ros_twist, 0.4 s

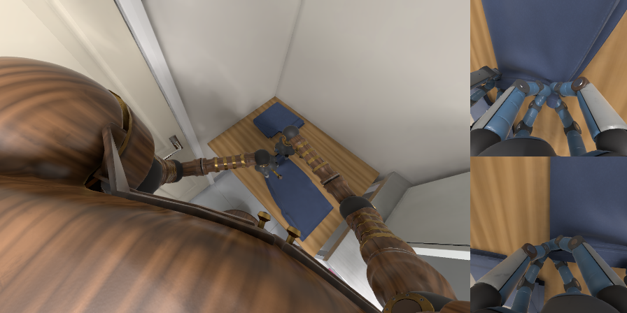R 675 -41 45, 20 -11 -97, -37 91 -18, 0, tips 0 -3 178, 12 -1 175, -1 15 175, -12 1 175. L 526 20 47, 33 -16 -93, -88 -41 -24, 8, tips 0 15 175, 8 1 170, 4 -12 173, -13 -1 173. Base. Camera 92 29 970, 39 20 -90, 46 -89 0

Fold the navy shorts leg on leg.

right_twist: {linear: {x: 0.021, y: 0.052, z: 0.029}, angular: {x: 0.00, y: 0.00, z: 0.00}}
right_gripper: {position: 0.000}
right_thumb: {thumb_x: 0.000, thumb_y: 0.000, thumb_z: 0.000}
right_index: {index_x: 0.000, index_y: 0.000, index_z: 0.000}
right_middle: {middle_x: 0.000, middle_y: 0.000, middle_z: 0.000}
right_ring: {ring_x: 0.000, ring_y: 0.000, ring_z: 0.000}
left_twist: {linear: {x: 0.021, y: 0.051, z: 0.029}, angular: {x: 0.00, y: 0.00, z: 0.00}}
left_gripper: {position: 0.000}
left_thumb: {thumb_x: 0.000, thumb_y: 0.000, thumb_z: 0.000}
left_index: {index_x: 0.000, index_y: 0.000, index_z: 0.000}
left_middle: {middle_x: 0.000, middle_y: 0.002, middle_z: -0.002}
left_ring: {ring_x: 0.000, ring_y: 0.000, ring_z: 0.000}
cmd_vel: {linear: {x: 0.000, y: 0.000}, angular: {z: 0.000}}
